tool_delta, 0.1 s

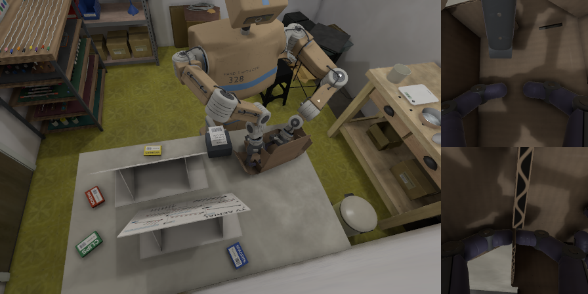R 230 956 480, 15 93 -34, 91 0 42, 0, tips 0 -8 129, 0 7 130. L 293 965 524, -44 79 -42, -40 25 88, 17, tips 0 18 130, 0 -16 130. Base. Camera 973, 5 85 52, 100 -6 0

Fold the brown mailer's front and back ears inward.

R504499505500501500500t500514491i500477483 L497500497501500501510t500506504i500496501 B500500500
